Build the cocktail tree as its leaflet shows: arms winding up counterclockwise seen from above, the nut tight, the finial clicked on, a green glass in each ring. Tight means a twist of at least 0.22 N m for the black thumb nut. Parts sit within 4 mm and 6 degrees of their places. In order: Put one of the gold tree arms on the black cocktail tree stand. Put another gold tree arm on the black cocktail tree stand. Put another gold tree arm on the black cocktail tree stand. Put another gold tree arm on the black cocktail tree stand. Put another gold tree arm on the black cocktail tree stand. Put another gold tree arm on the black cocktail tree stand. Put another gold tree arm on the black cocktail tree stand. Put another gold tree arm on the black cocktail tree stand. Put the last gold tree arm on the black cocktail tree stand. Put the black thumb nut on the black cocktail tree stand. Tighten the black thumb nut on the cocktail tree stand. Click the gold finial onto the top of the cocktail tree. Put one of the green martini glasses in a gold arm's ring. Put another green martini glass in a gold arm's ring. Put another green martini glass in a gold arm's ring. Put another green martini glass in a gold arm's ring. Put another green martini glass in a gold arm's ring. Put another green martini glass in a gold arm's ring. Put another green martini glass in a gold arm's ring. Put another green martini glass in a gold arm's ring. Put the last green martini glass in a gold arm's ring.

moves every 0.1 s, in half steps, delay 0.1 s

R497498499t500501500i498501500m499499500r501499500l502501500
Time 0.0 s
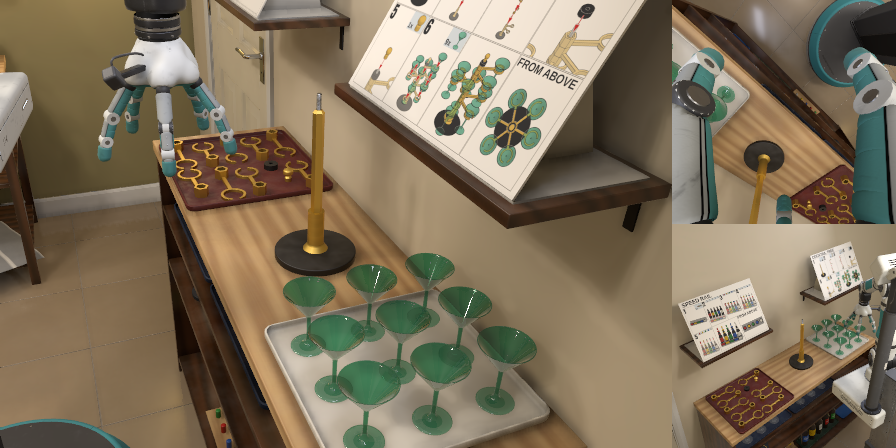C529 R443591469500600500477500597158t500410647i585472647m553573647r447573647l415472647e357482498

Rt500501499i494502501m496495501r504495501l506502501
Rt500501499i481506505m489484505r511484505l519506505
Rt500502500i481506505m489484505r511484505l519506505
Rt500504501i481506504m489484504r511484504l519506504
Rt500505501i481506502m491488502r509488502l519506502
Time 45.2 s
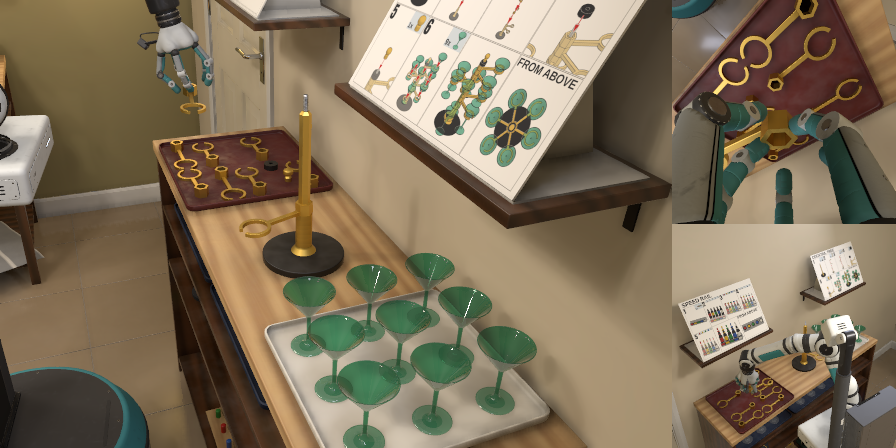C529 R413627653528596497591474532069t500461646i520493648m526536646r474536647l479492649e341525577

B515458500
B517451500
B519446500
B520442499
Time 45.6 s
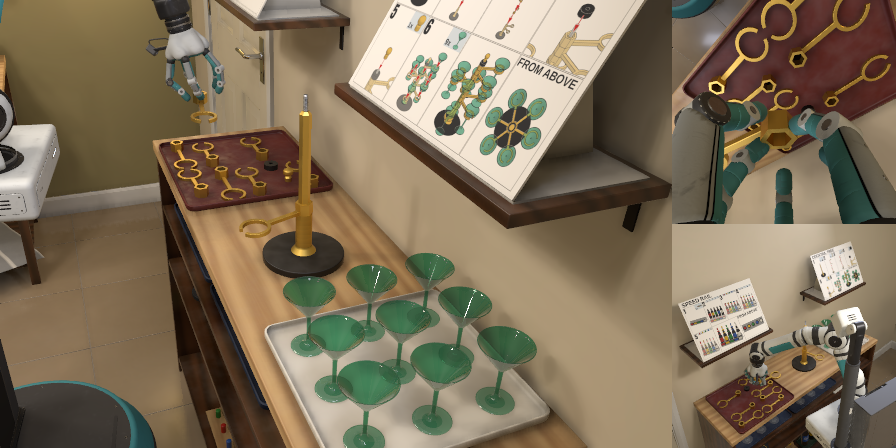C529 R423627636528596498591474532069t500461646i520493648m526536646r474536647l479492649e351525561

B521439499
B522437500
B522437500
B521440500
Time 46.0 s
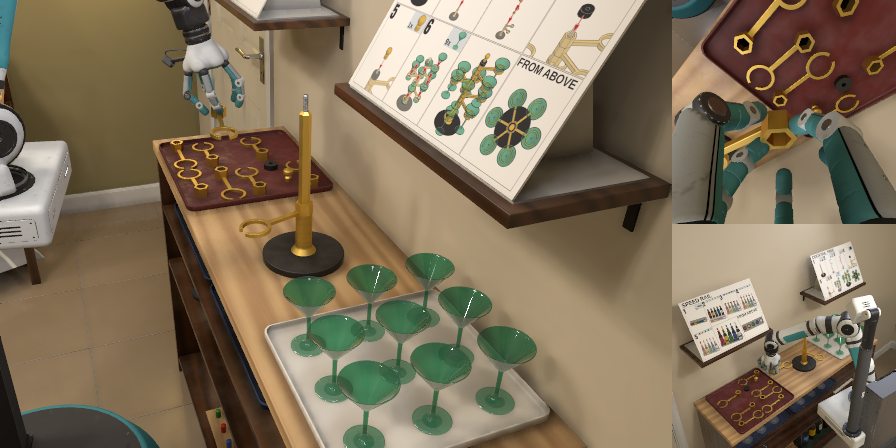C529 R437627616528596498591474532069t500461646i520493648m526536646r474536647l479492649e367525538

B519444500
B518448500
B516454500
B513462500
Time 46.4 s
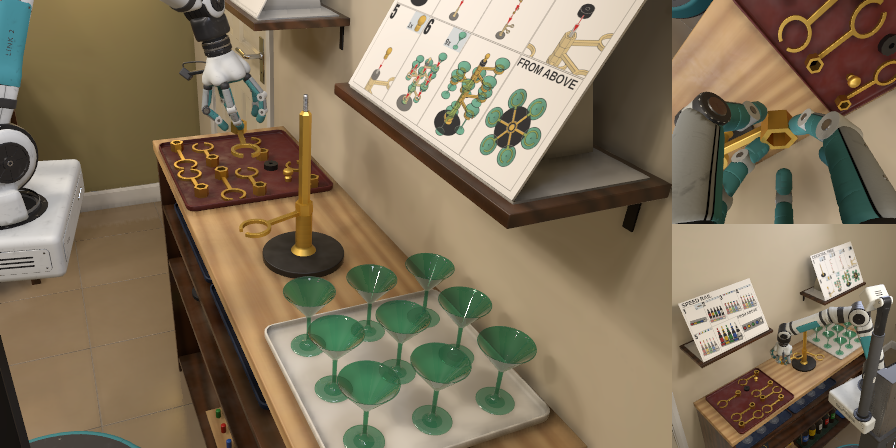C529 R453627590528596498591474532069t500461646i520493648m526536646r474536647l479492649e381526516

B510471499
B507481500
B503490500
hold
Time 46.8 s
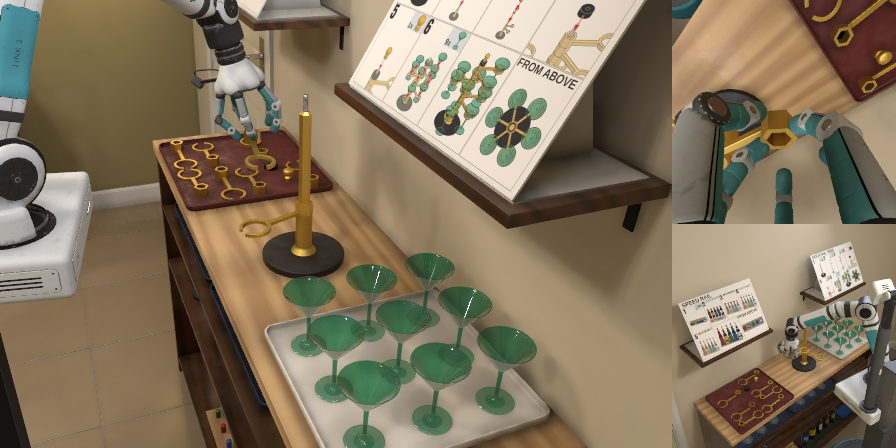C529 R461627578528596498591474532069t500461646i520493648m526536646r474536647l479492649e389526504

hold
hold
hold
hold
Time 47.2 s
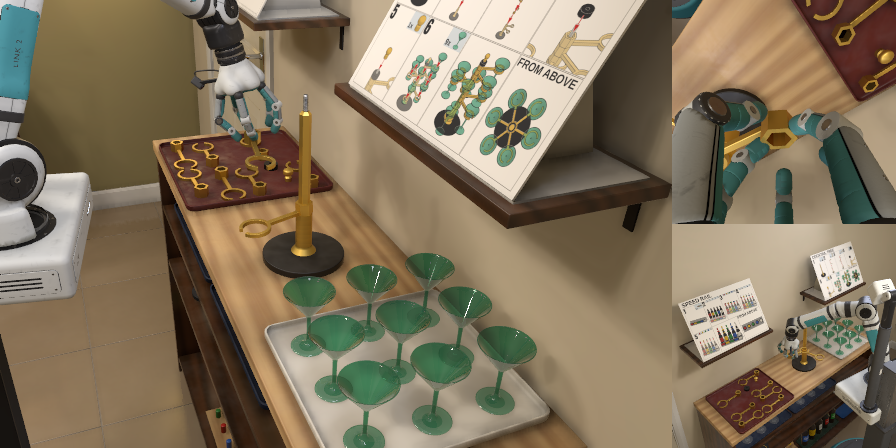C529 R461627578528596497591474532069t500461646i520493648m526536646r474536647l479492649e389526503

hold
hold
R499496496
R503482486497502499500
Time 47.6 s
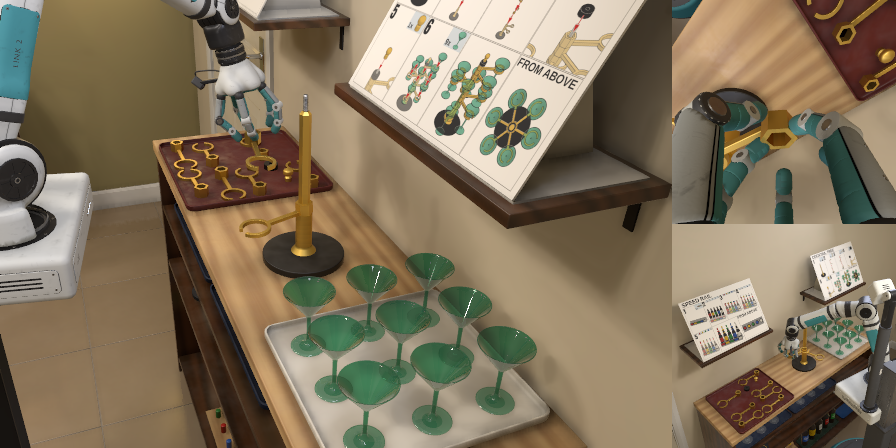C529 R461627577528596498591474532069t500461646i520493648m526536646r474536647l479492649e389526503

R509466471
R518444455497504497500
R526428442495508498500
R529416440495508498500
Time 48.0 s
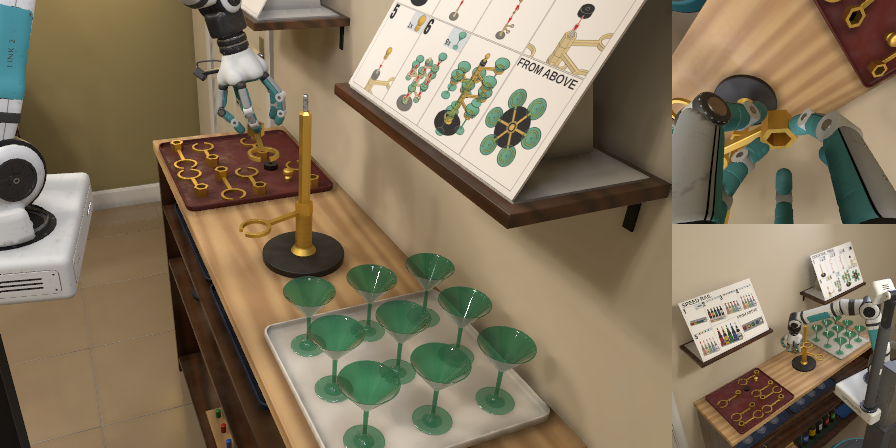C529 R464618570529595495592474530069t500461646i520493648m526536646r474536647l479492649e387524499

R534412441496510499500
R538412441498510501500
R543414442500508500500
R549416442500506500500
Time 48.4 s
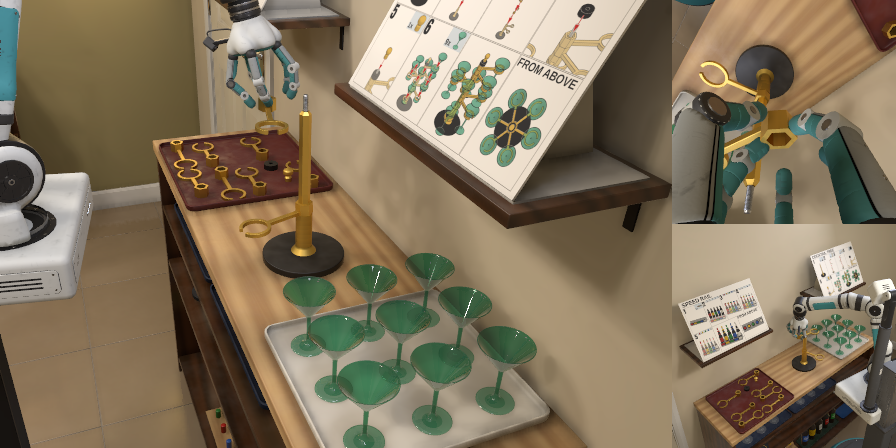C529 R472599557529595491594474524069t500461646i520493648m526536646r474536647l479492649e384522492

R555422440500506500500
R560434438502506499500
R559450440504506501500
R546474456504504501500
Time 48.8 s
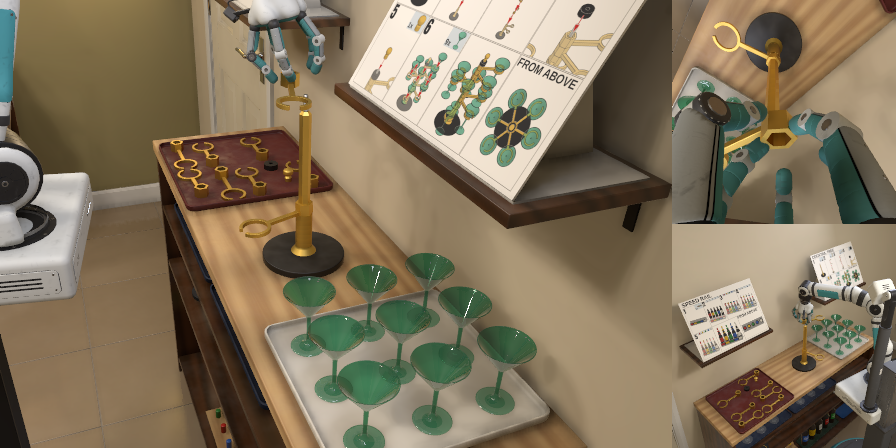C529 R485584544528596492595474519069t500461646i520493648m526536646r474536647l479492649e385522489

R528494471
R510502486500500500500
hold
hold
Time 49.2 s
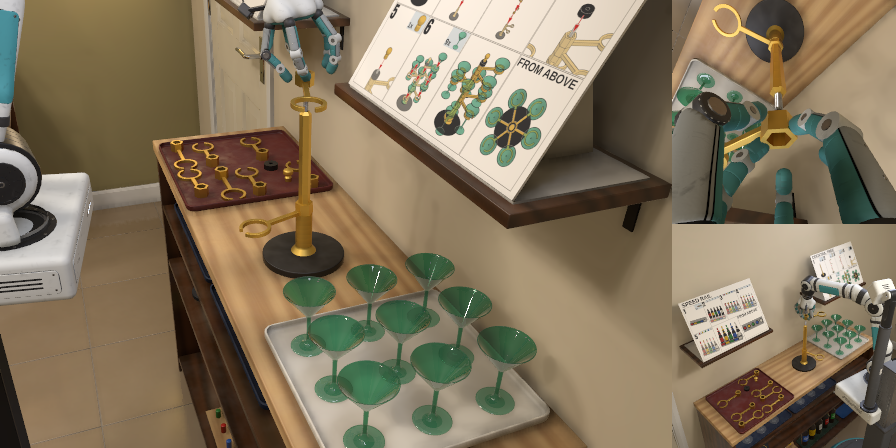C529 R490583539527596493595475518069t500461646i520493648m526536646r474536647l479492649e387522489

hold
R499512498497498497500
R500530500492498495500
R498546501
R497552499497498499500
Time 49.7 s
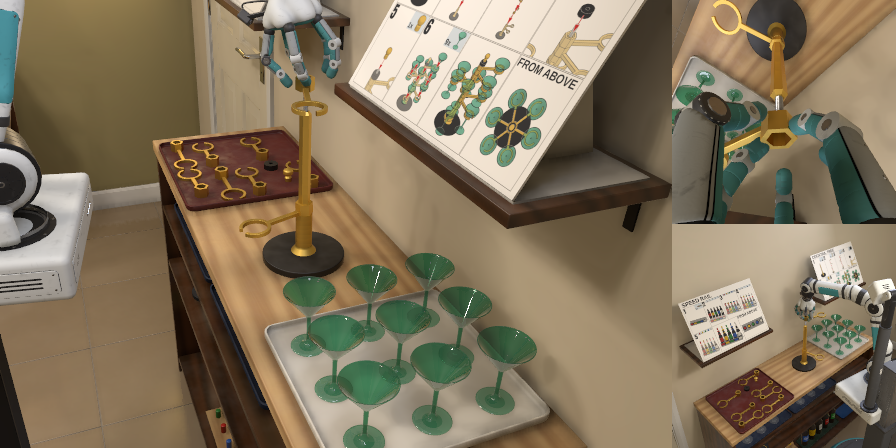C529 R490586539529595490594473520069t500461646i520493648m526536646r474536647l479492649e387523489

R501546496
R499536496
R497532497
R497532497501500497500
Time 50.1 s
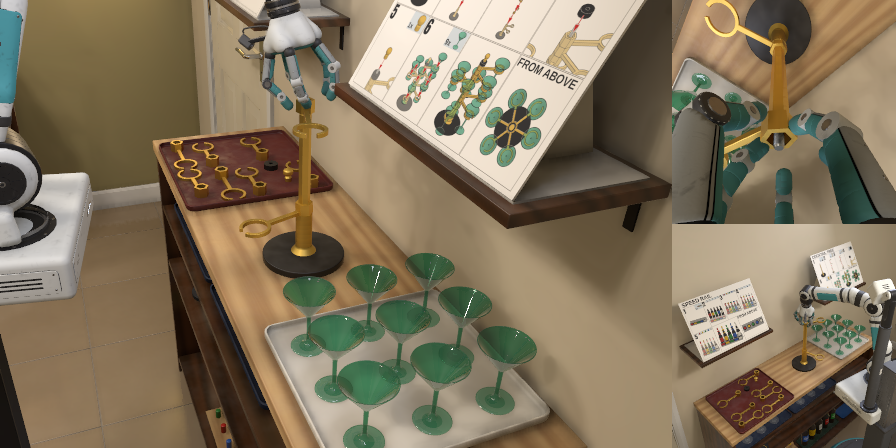C529 R491596540529595489594473521069t500461646i520493648m526536646r474536647l479492649e388523490

R497536497503498486500
R494536496506496475500
R492534495505496468500
R492532495507494466500
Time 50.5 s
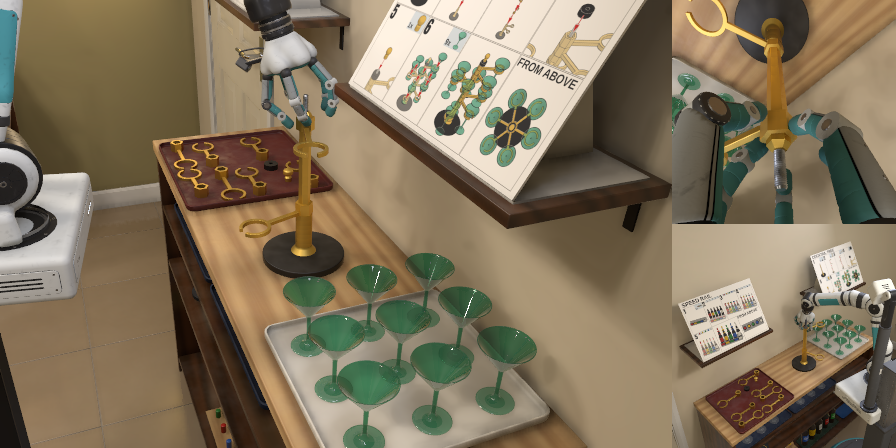C529 R491604540536593491592466521069t500461646i520493648m526536646r474536647l479491649e385522488

R492530496505494468500
R492528496505496473500
R495530498505496479500
R497536497503498484500
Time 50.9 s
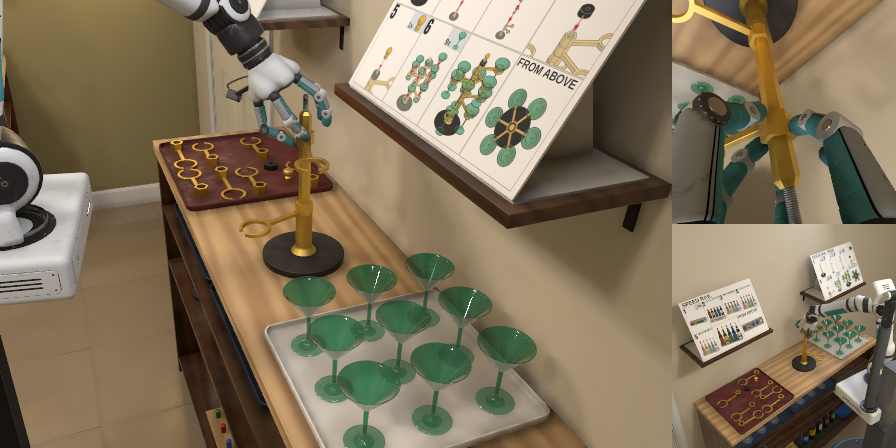C529 R490612540559580497579443523069t500461646i520494648m526536646r474536647l479491649e378521484

R497552497
R497570499
R499580498
R499578498
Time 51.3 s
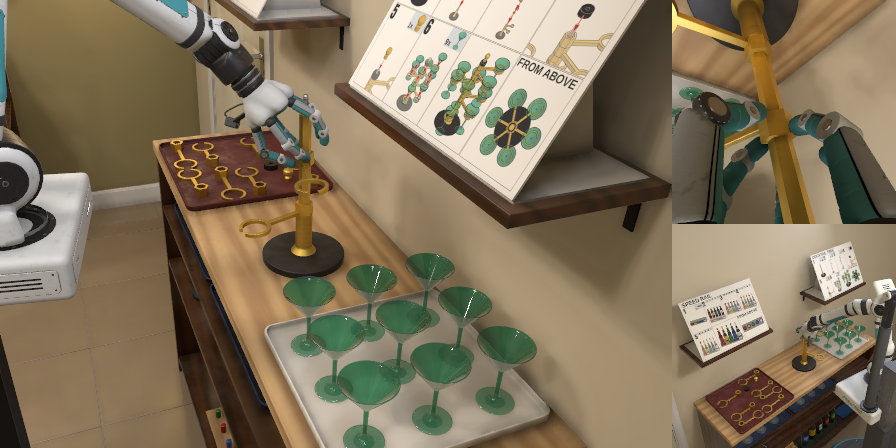C529 R490623540565576498574437523069t500461646i520494648m526536646r474536647l479491649e381521487

R499566498i496501498l506506496
R497552499i493501497r501500500l509509494
R497534499i491502496r502501500l510511493
R499522498i488501494l510506494
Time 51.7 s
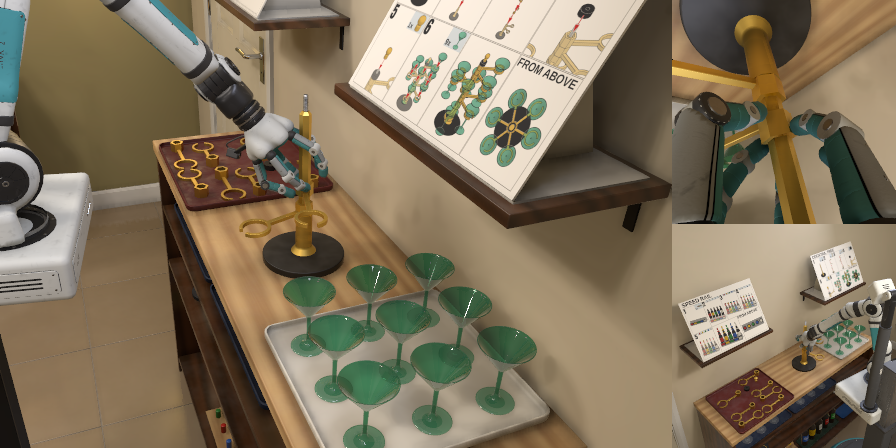C529 R489638540565576499574437522069t500461646i520494648m526536646r473536647l480495647e389523493

Ri493499497l509501496
Ri493495498r502500500l511495497
R501502497
hold
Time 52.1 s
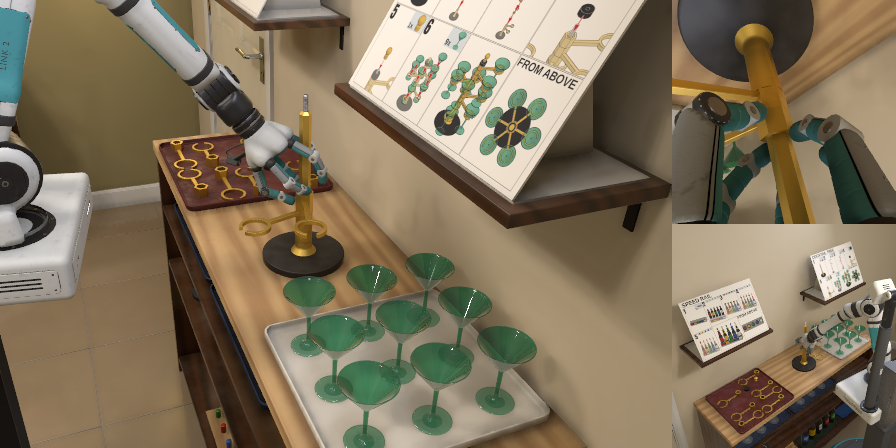C529 R489641540565576499574437522069t500461646i517498646m526536646r474537647l482499646e390524494

Rt500487500i507497499r499500500l493497499
Rt500470501r498500500
Rt500470500i508497499r497500500l492497499
Rt500470497i508498499l491497500
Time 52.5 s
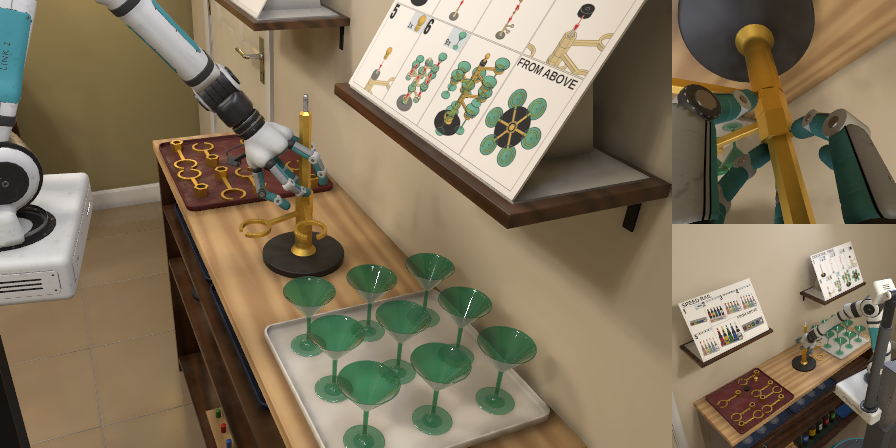C529 R489642540565576499574437522083t500442648i522496645m526536646r473536647l477497645e390524494

Rt500471493i510497500l492498501
Rt500474492i506498501r502501500l496499501
Rt500480493i503499501r504501500
Rt500487495r506501500
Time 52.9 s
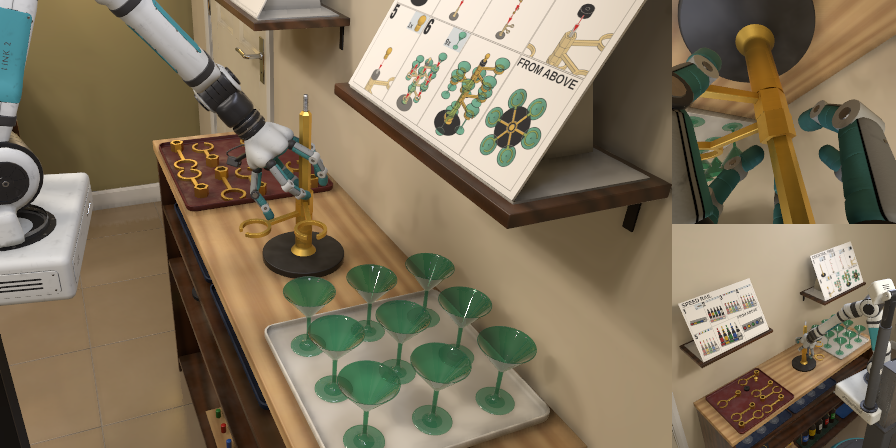C529 R489642540565576499574437522106t500407640i531493645m526536646r472536647l470495646e391524494

Rt500490496r507501499
Rt500492497r505500500
Rt500492496r502499500
Rt500492496r498499500
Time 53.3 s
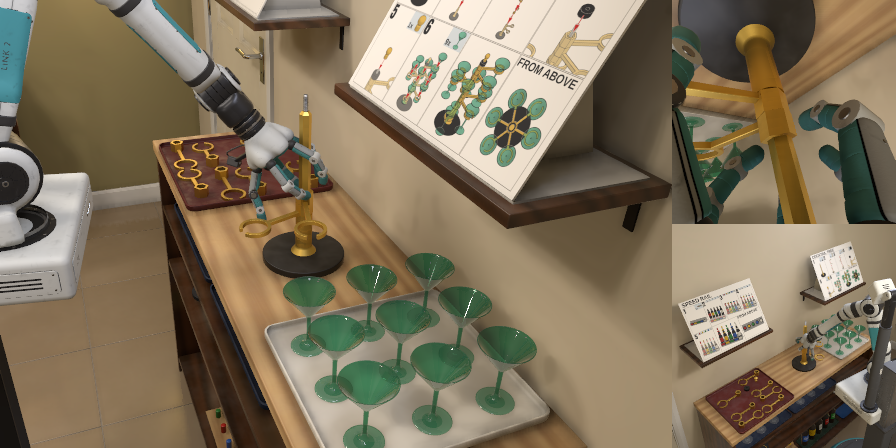C529 R490642540565576499574437522114t500393635i531493645m526536646r477537646l470495646e391524494

Rt500493496r495498500
R496496499t500493495r492499500
R483490495t500493495r492500500
R469480492t500493495r495502501
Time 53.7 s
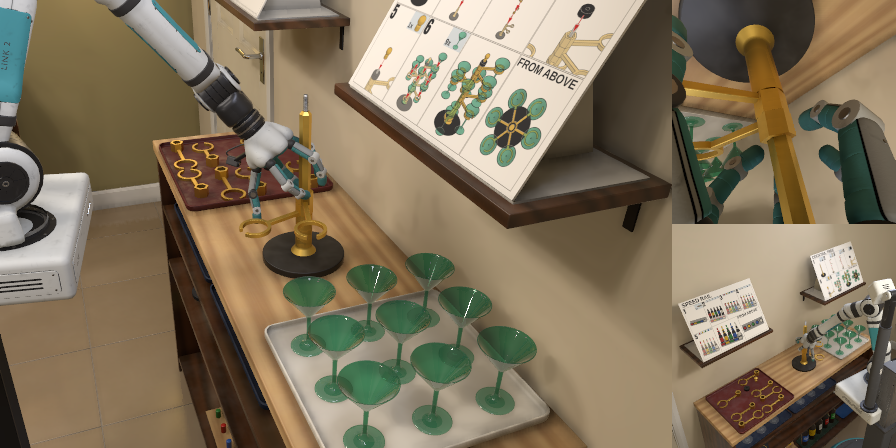C529 R489641540565576499574437522120t500386632i531493645m526536646r471534646l470495646e390524494

R454472489t500493495r501503501
R445468490t500495495i499499501r505502500l501498501
R440476511t500497497i499498501l501497500
R441488536497498503500i498498501r504499499l501497500
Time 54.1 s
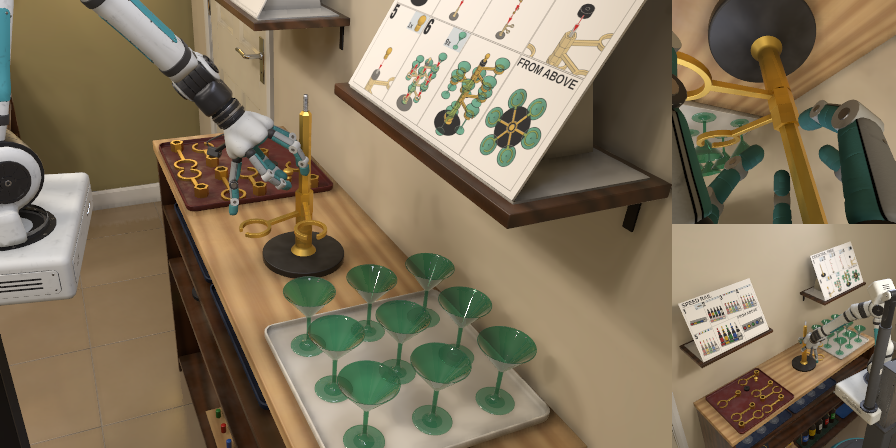C529 R479635539565576499574437523126t500379626i531493645m526536646r471537647l470494646e382522488

R445502560496498506500r502499500l500498500
R449512576496500508500l500498501
R451518588496500508500
R453518592496498508500
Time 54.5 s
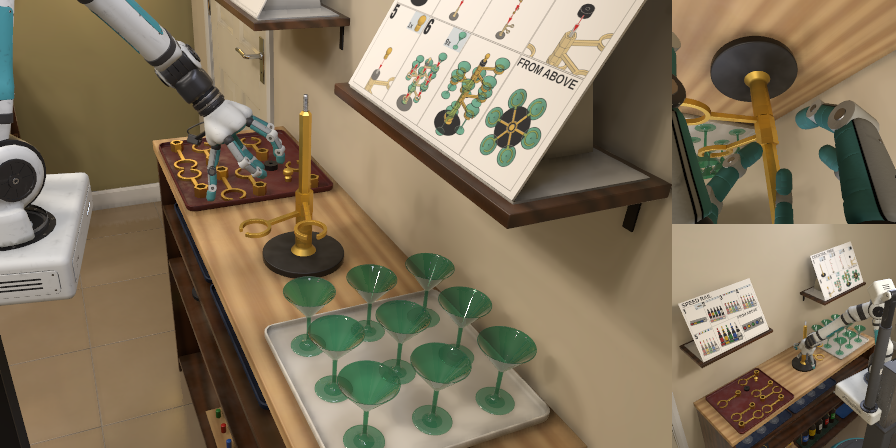C529 R467637554562578497576441525125t500378626i529491646m526536646r473537647l471491647e381522491

R451520592496498508500
R448520591496498508500
R446518592496498508500
R446518592498498505500
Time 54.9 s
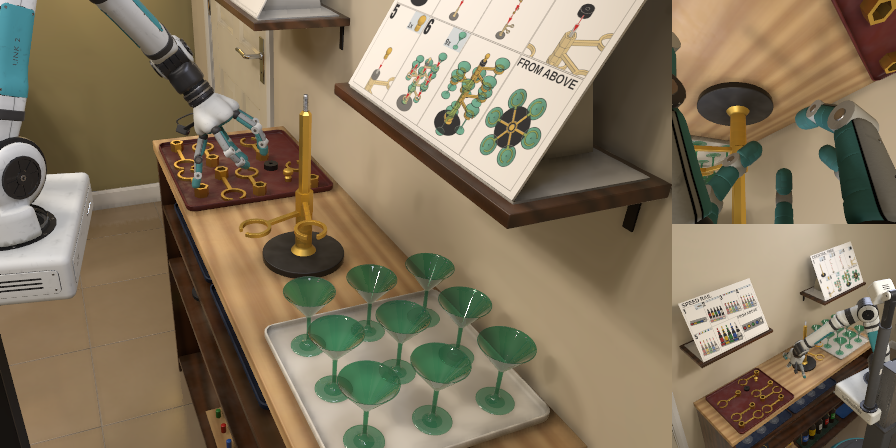C529 R455641575558581495579446528125t500378626i529491646m526536646r474536647l471490647e385525505

R446518592498498505500
R444518591498498505500
R443518589498498505500
R441518590499498504500
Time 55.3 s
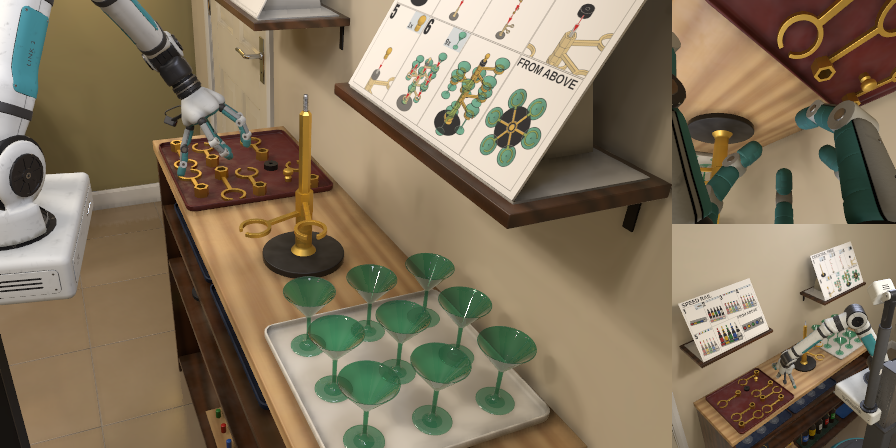C529 R443646596555583493581449530125t500378626i529491646m526536646r474536647l471490647e385531520

R441518590499498504500
R440516588499498504500
R440518588499498504500
R438518586499498504500
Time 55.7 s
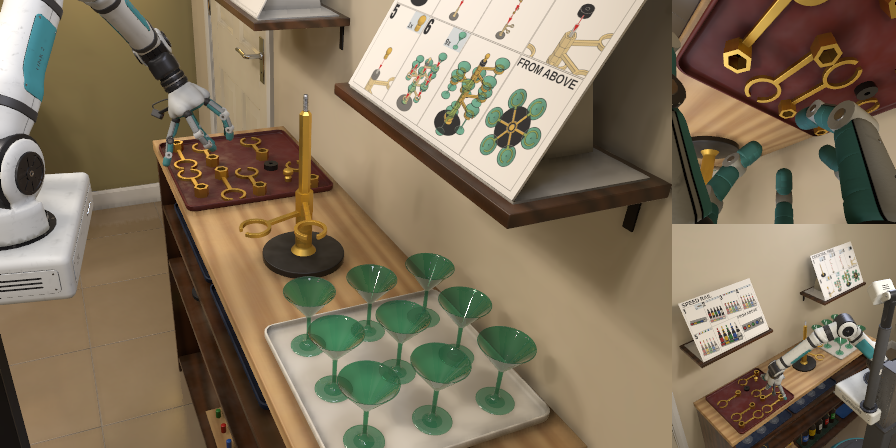C529 R430650616552585492582453531125t500378626i529491646m526536646r474536647l471490647e383540534

R438518586501496504500
R437518585501496504500
R435520583502496506500
R432520582504494505500
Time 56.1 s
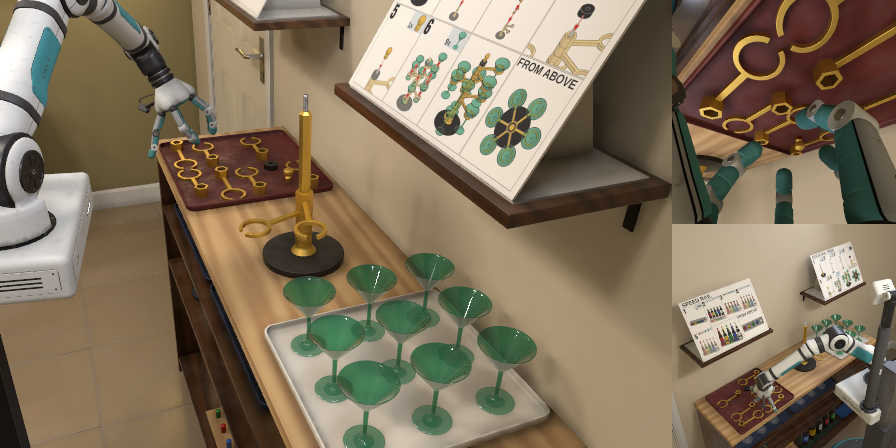C529 R417655636550587493583455533125t500378626i529491646m526536646r474536647l471490647e378553547

R431518578506492506500
R430518577506492506500
R429520575508490505500
R430522572509490507500
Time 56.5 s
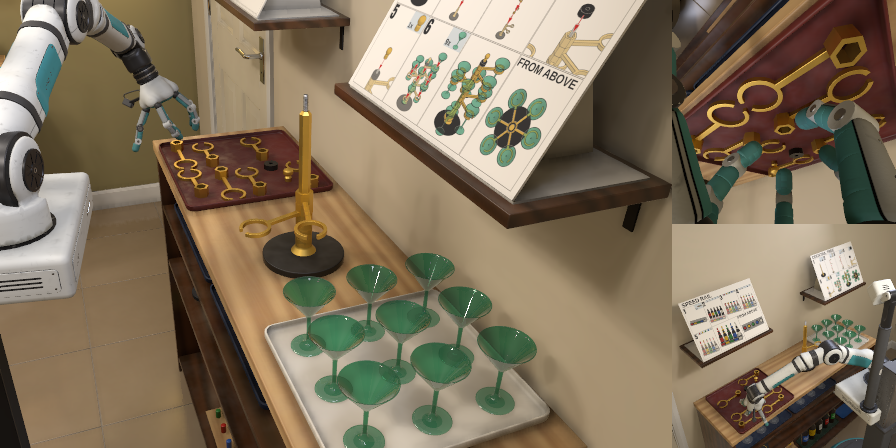C529 R401659654546589498583458536125t500378626i529491646m526536646r474536647l471490647e373567557

R442520568509490507500
R460520559508490505500
R492516541
R516510522
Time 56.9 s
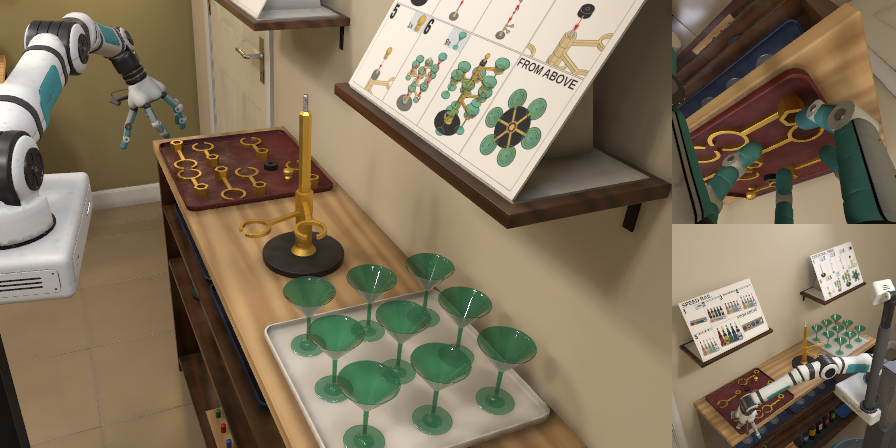C529 R390665669542591506582459540125t500378626i529491646m526536646r474536647l471490647e368584564

R517504506
hold
hold
R501498497
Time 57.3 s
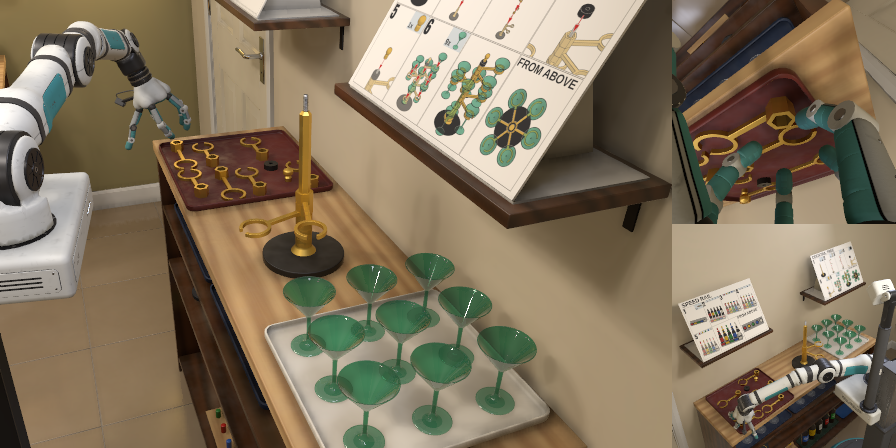C529 R393666671542591506582459540125t500378626i529491646m526536646r474536647l471490647e369590566

hold
R504504494
R508514493500498500500
R512524493
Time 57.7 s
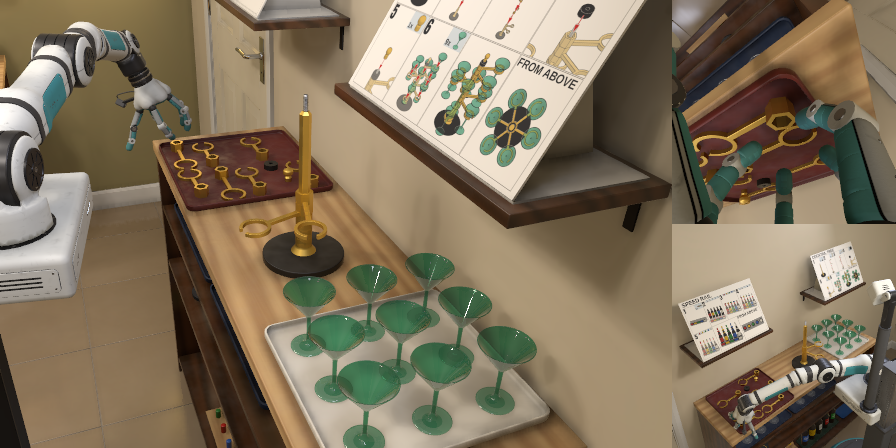C529 R393667671542591507582459540125t500378626i529491646m526536646r474536647l471490647e369591566

R513528495501498502500
R511524500
R509520501
R506514498
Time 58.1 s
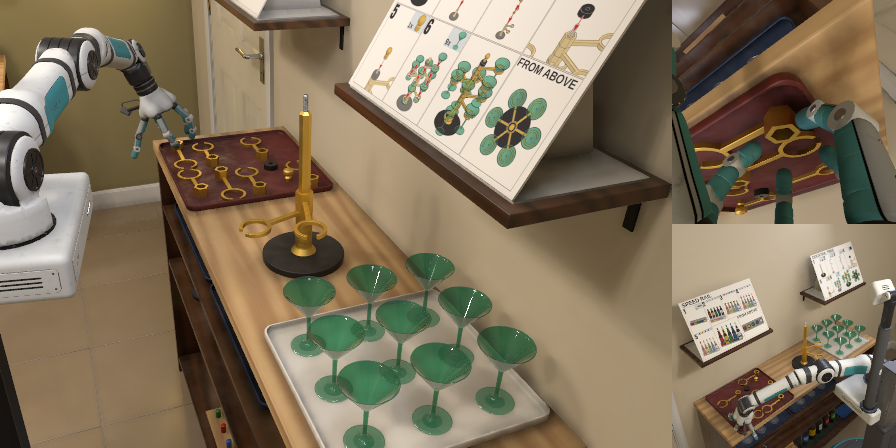C529 R396673671541591507582460541125t500378625i529491646m526536646r474536647l471490647e371592566

R503506497
hold
hold
Ri500499501
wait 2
R501498496
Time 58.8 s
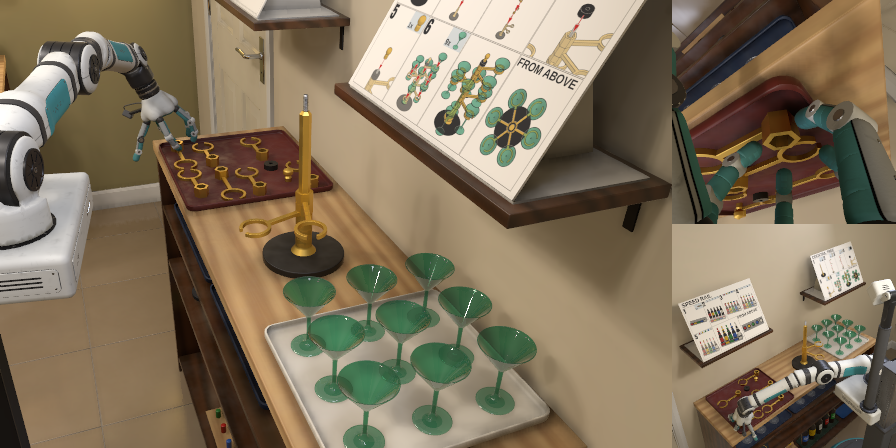C529 R397674671541591507582460541125t500378625i529491647m526536646r474536647l471490647e371594567

Ri501500500
hold
Ri502500500
hold
Ri501500500l509503500
Ri492502501l508503501
Rl508503500
Rl507502499
hold
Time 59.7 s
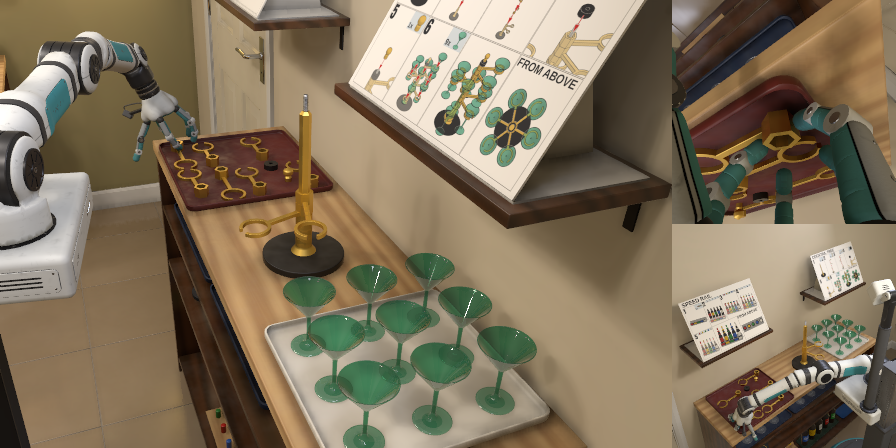C529 R397674671541591507582460541125t500378625i525492648m526536646r474536647l478493648e371594567

Rl506502499
Rl509502497
Ri497501499l511503496
Rl512503494
